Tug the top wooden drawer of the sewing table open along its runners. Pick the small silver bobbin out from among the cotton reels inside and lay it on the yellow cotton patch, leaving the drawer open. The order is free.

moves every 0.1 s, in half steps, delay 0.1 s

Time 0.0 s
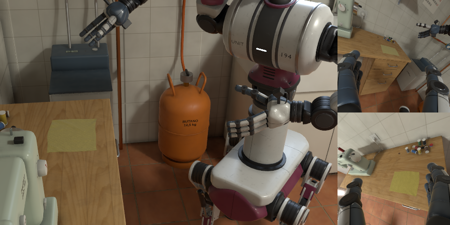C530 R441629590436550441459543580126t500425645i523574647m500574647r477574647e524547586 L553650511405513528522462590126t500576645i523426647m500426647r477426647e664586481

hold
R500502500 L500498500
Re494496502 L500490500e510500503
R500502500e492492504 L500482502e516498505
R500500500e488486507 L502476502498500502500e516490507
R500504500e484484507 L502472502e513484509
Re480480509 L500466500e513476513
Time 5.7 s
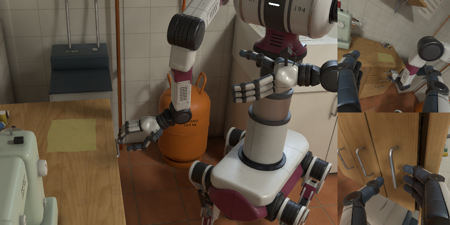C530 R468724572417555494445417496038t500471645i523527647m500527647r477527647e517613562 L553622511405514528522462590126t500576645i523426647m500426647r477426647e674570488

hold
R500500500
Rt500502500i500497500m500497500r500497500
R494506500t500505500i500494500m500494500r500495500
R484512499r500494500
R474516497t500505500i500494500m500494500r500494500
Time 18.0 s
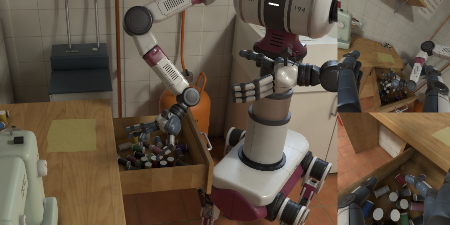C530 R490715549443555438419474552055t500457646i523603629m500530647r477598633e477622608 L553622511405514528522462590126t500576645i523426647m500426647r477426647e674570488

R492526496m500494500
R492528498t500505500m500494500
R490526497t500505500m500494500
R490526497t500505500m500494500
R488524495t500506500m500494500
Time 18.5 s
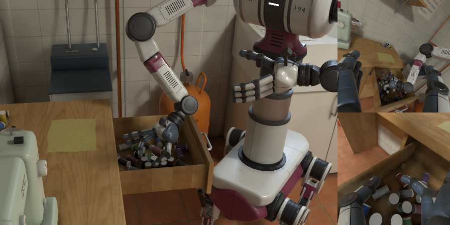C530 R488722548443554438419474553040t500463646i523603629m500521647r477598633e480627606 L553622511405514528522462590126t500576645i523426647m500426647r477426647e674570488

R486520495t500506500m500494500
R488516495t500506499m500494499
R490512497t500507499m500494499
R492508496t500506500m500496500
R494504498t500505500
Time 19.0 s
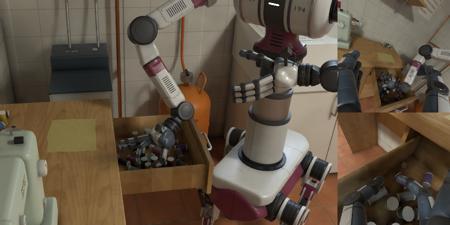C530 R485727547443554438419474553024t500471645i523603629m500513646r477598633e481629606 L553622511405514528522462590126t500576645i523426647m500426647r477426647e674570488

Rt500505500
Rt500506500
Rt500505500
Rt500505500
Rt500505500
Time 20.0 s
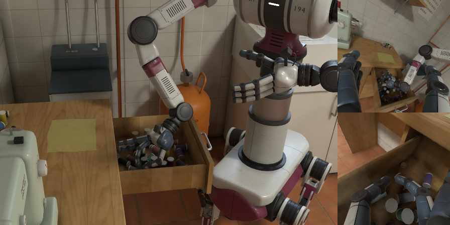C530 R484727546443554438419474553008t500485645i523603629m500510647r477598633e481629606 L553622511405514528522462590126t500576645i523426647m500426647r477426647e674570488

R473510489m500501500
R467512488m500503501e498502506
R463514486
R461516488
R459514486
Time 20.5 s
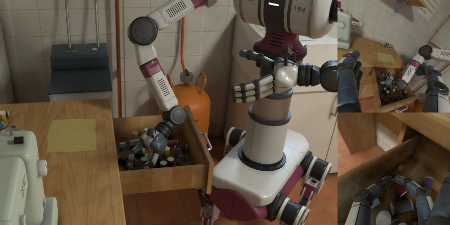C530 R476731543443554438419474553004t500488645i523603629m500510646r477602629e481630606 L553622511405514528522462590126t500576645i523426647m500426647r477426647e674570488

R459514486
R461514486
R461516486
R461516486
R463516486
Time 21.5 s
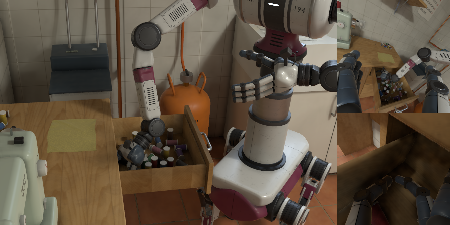C530 R458738537443554438419474553004t500488645i523603629m500510646r477602629e485634604 L553622511405514528522462590126t500576645i523426647m500426647r477426647e674570488

hold
hold
hold
hold
hold
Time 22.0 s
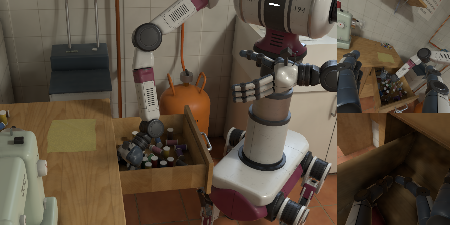C530 R458739537443554438419475553003t500489645i523603629m500510646r477602629e485635604 L553622511405514528522462590126t500576645i523426647m500426647r477426647e674570488

R502502500504496498500t500498500
R508502502508492494500t500498501
R514502503512486491500t500497501
R520502503515482487500
R522502503519478485500
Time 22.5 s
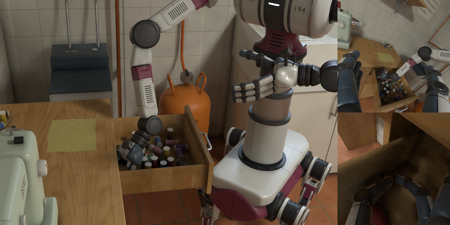C530 R460739537452561438413476544002t500490644i523603629m500510646r477602629e482630604 L553622511405513528522462590126t500576645i523426647m500426647r477426647e674570488

R524502503519478483500
R526502503519478483500
R524502503519478483500t500496501
R522504503519478483500t500496502
R518504503515482485500t500495502
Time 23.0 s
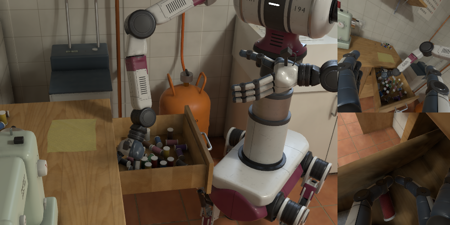C530 R467739538473577442404484522002t500490644i523603629m500510646r477602629e479622603 L553622511405513528522462590126t500576645i523426647m500426647r477426647e674570488

R514504503511488489500
R508504502506494496500t500494503
hold
Rt500493503
hold
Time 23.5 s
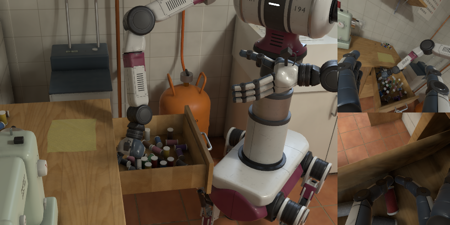C530 R469739538480580444402487516002t500490644i523603629m500510646r477602629e478620603 L553622511405514528522462590126t500576645i523426647m500426647r477426647e674570488

R500500500t500489503m500504500
R500494500t500479502m500512500
R502488500t500477501m500512500
R510488501502498498500t500480499
R520492503506494496500t500495499
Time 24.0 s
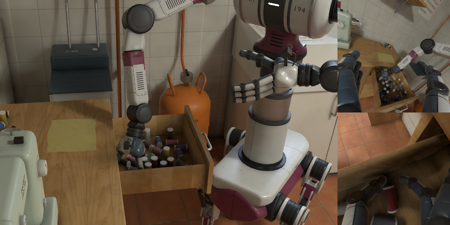C530 R469737538480581444402487516030t500472646i523603629m500520646r477602629e478618603 L553622511405514528522462590126t500576645i523426647m500426647r477426647e674570488

R530496502512488491500t500505499
R536496500515482487500t500508499
R532496498515480487500
R524498501513484489500t500504500
R514500499508492494500
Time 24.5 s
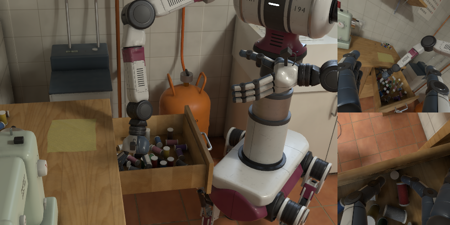C530 R477736539494587452400495502031t500474645i523603629m500522646r477602629e478613599 L553622511405514528522462590126t500576645i523426647m500426647r477426647e674570488

R506500500
hold
hold
hold
R492510494498494500500
R485518489494490498500
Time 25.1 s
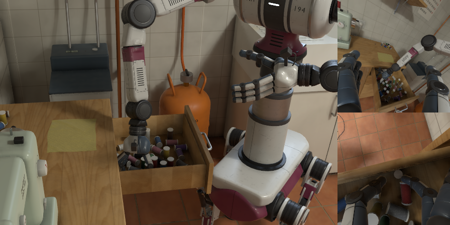C530 R478737538498588453400497498029t500476645i523603629m500522646r477602629e478613599 L553622511405513528522462590126t500576645i523426647m500426647r477426647e674570488

R485522491494490498500
R486520493496492500500
R490516497498494500500
R494512496498498500500
hold
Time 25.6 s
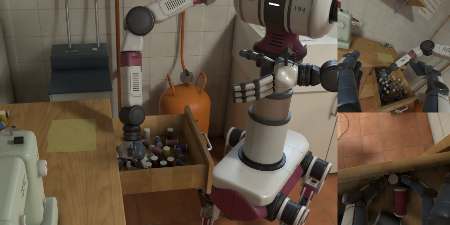C530 R475741536502587450400497492029t500476645i523603629m500522646r477602629e478622605 L553622511405514528522462590126t500576645i523426647m500426647r477426647e674570488

hold
hold
Rt500505500m500495500
R500506496
Rt500505500
Rt500506500m500495500
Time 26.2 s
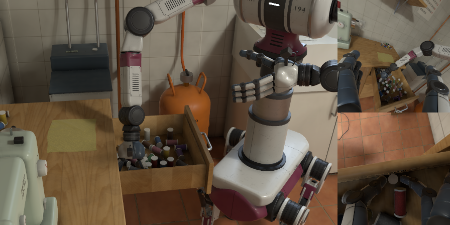C530 R475741537502587450400498492024t500477645i523603629m500519646r477602629e478622605 L553622511405513528522462590126t500576645i523426647m500426647r477426647e674570488

Rm500495500
hold
Rt500506499m500495500
Rt500507499m500495500
Rm500495500
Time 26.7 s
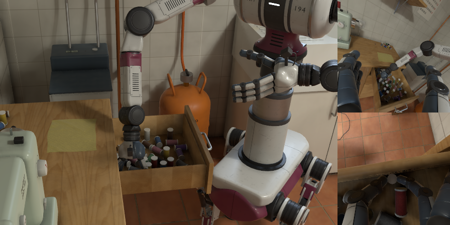C530 R476741537503587450400498491017t500478646i523603629m500513647r477602629e478622605 L553622511405513528522462590126t500576645i523426647m500426647r477426647e674570488

Rt500504499m500497499
Rt500507497i500498502m500492496r500498502
Rt500511496i500494505m500487494r500495504
R498500496t500512496i500492506m500487494r500494505
R500494498i500493506m500488495r500494505
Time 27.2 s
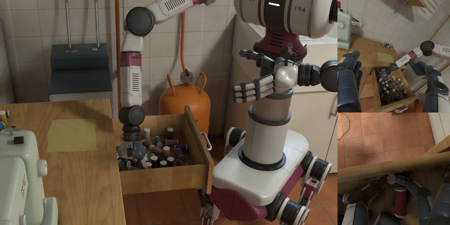C530 R475741536502587450400498492014t500479645i523599632m500510646r477599632e478622605 L553622511405514528522462590126t500576645i523426647m500426647r477426647e674570488

R508486502i500494505r500494505
R514478505i500493505r500493505
R521470511m500487494r500493504
R525466515500498500500r500493504
R527464515i500495503r500493504
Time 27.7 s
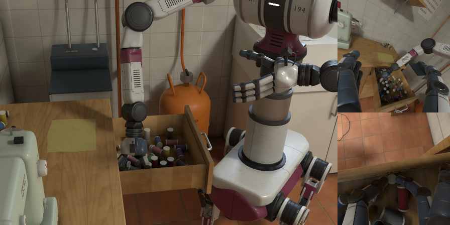C530 R478737538501587450400497493013t500480645i523591639m500511646r477590638e476616604 L553622511405513528522462590126t500576645i523426647m500426647r477426647e674570488

R527466517i500494503r500493504
R523470513
R517478511i500495502r500494503
R508488506i500495502r500495503
Ri500495502r500496502
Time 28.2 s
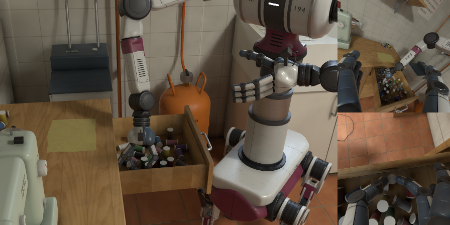C530 R484728541501587450400497492013t500480645i523582643m500511646r477580644e474605603 L553622511405513528522462590126t500576645i523426647m500426647r477426647e674570488

hold
hold
R512486507
R523468515
R533446522
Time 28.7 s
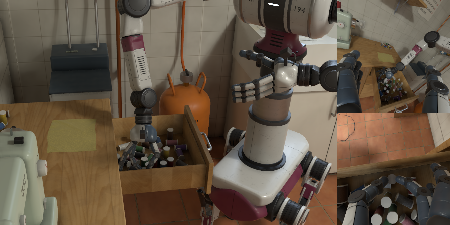C530 R486726542502587450400497492013t500480645i523578645m500511646r477577645e474604603 L553622511405514528522462590126t500576645i523426647m500426647r477426647e674570488

R539432526
R530420528500502502500
R510412530500502504500
R483406527500500506500
R459406524500500508500
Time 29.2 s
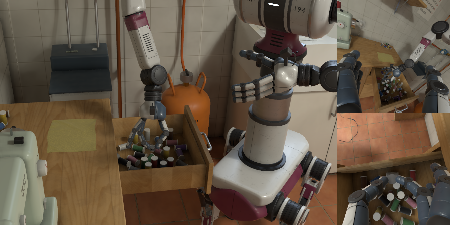C530 R491704550499586449400494493013t500480645i523578645m500511646r477577645e473580605 L553622511405513529522462590126t500576645i523426647m500426647r477426647e674570488

R437416523500500508500
R419428520500500508500
R403444517500500508500
R393460516500502506500
R388478512500500506500
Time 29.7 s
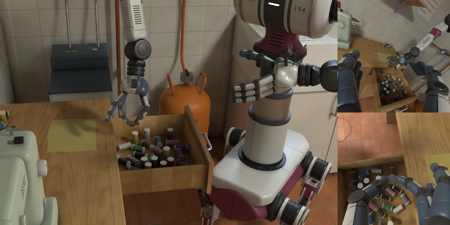C530 R469686556492586449401487493013t500480645i523578645m500511646r477577645e472565620 L553622511405513528522462590126t500576645i523426647m500426647r477426647e674570488

R386490508498500506500
R384502506
R384512504500500504500
R388520504
R396526502500500504500
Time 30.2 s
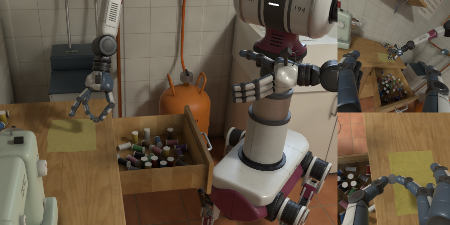C530 R439687557490586449402484492013t500480645i523578645m500511646r477577645e468575630 L553622511405514528522462590126t500576645i523426647m500426647r477426647e674570488

R416536505t500509497m500486493
R436542503
R458542502
R474538503
R486530503
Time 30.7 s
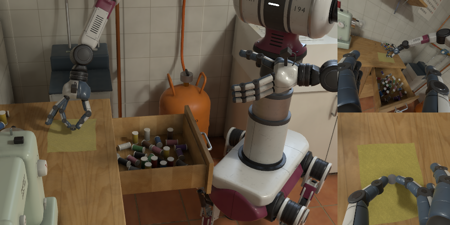C530 R424697558490586449402483492013t500480645i523578645m500511646r477577645e466591630 L553622511405514528522462590126t500576645i523426647m500426647r477426647e674570488

R490524503
R494516500
R496510498
R498504500500500502500
R500502500
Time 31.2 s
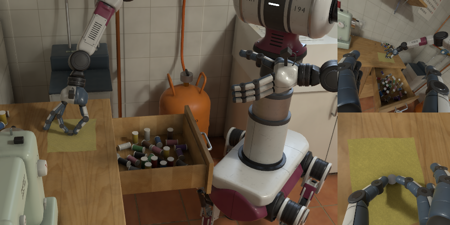C530 R422701558489585449402483492013t500480645i523578645m500511646r477577645e466595630 L553622511405514528522462590126t500576645i523426647m500426647r477426647e674570488

hold
hold
Rt500504499m500493497
Rt500499500m500499500
Rt500498500m500501500
Rt500497500m500502500
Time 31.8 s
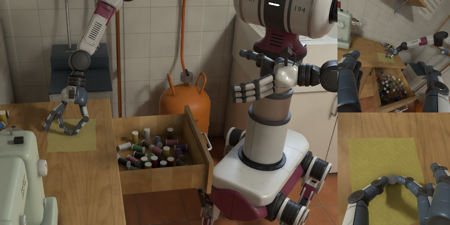C530 R422701558488585449402482492016t500480645i523578645m500513647r477577645e466595630 L553622511405514528522462590126t500576645i523426647m500426647r477426647e674570488

Rt500495500m500503499
Rt500492500i500507497m500509499r500507497
Rt500490501i500515492m500509500r500516491
Rt500490501i500516490r500519488
Rt500491501i500514490r500513491
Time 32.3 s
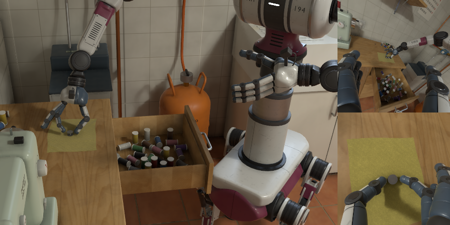C530 R422701558488585449402482492029t500475644i523588640m500521646r477587640e466595630 L553622511405514528522462590126t500576645i523426647m500426647r477426647e674570488

Rt500492501i500511492r500510492
R502498500t500492501i500506495r500507495
R502488500i500504497
R504472502500500502500t500495501i500502498r500503498
R510456507498502504500t500504500
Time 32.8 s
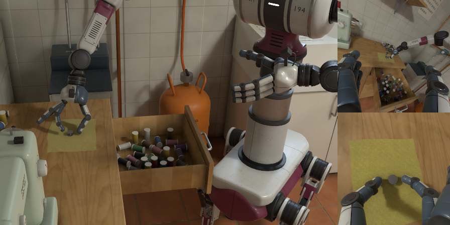C530 R422698558488585449402482492039t500467645i523601630m500523646r477602630e466592630 L552622511405514528522462590126t500576645i523426647m500426647r477426647e674570488

R529444514499506512500t500508500i500501499
R551440525497512520500
R564442533495516526500
R562448537497516526500
R550458531499512522500e524424467
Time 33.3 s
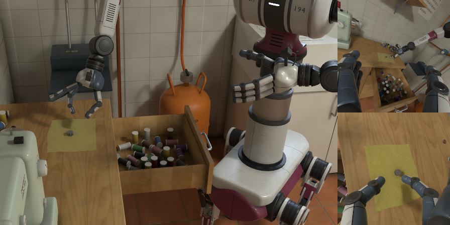C530 R434683565468579448407465503032t500474645i523602629m500523646r477603629e469568631 L553622511405513529522462590126t500576645i523426647m500426647r477426647e674570488

R535470524499510516500t500501500e520448469
R523482515501506510500e513472479
Re506488492
R502498500500500500500
hold
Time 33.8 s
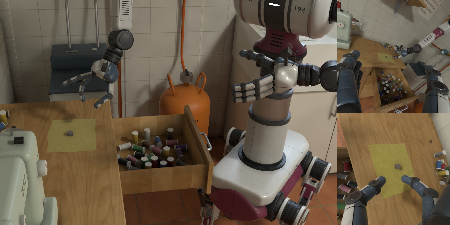C530 R439679568459576450410457508031t500475645i523602629m500523646r477603629e472561627 L553622511405514528522462590126t500576645i523426647m500426647r477426647e674570488

hold
hold
hold
hold
hold
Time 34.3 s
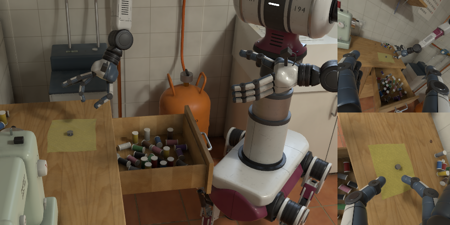C530 R439679568459576450410457508031t500475645i523602629m500523646r477603629e472561627 L553622511405514528522462590126t500576645i523426647m500426647r477426647e674570488

hold
hold
hold
hold
hold
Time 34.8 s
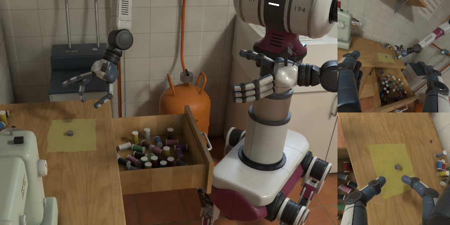C530 R439679568459576450410457508031t500475645i523602629m500523646r477603629e472561627 L553622511405514528522462590126t500576645i523426647m500426647r477426647e674570488

done
